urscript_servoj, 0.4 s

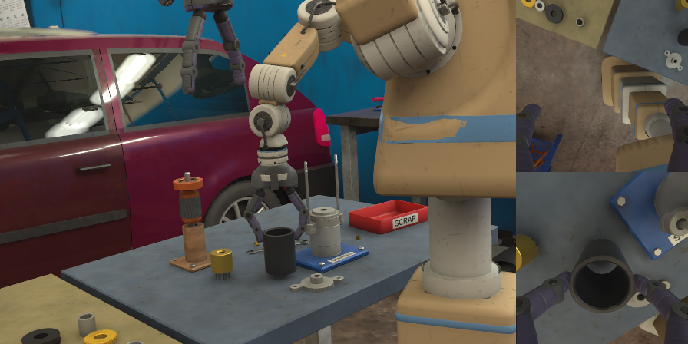R joints 100 -1 -125 89 -55 9 -24, 374 -91 90, 0 0 -100, -91 -41 0, 57, tips 0 -37 146, 0 36 146. L joints 159 28 -122 115 -71 54 -101, 301 241 426, 0 0 -100, 0 -100 0, 126, tips 0 75 146, 0 -74 147. Torso joints 561. Base. Camera -155 1044 470, 44 -88 -19, -90 -43 -7
servoj([1.7396, -0.0131, -2.1835, 1.5581, -0.9590, 0.1644, -0.4221]) # right
rq_move(140) # right
set_thumb([0.000, -0.037, 0.146]) # right
set_index([0.000, 0.036, 0.146]) # right
servoj([2.7746, 0.4966, -2.1356, 2.0108, -1.2412, 0.9503, -1.7711]) # left
rq_move(0) # left
set_thumb([0.000, 0.075, 0.146]) # left
set_index([0.000, -0.074, 0.147]) # left
set_torso([0.561])
set_base([0.000, 0.000, 0.0000])

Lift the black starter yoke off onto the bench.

servoj([1.7299, -0.0272, -2.2137, 1.5463, -0.9284, 0.1621, -0.4166]) # right
rq_move(170) # right
set_thumb([0.000, -0.010, 0.138]) # right
set_index([0.000, -0.004, 0.132]) # right
servoj([2.7707, 0.4993, -2.1342, 2.0165, -1.2378, 0.9449, -1.7651]) # left
set_torso([0.563])
set_base([0.000, 0.000, -0.0004])
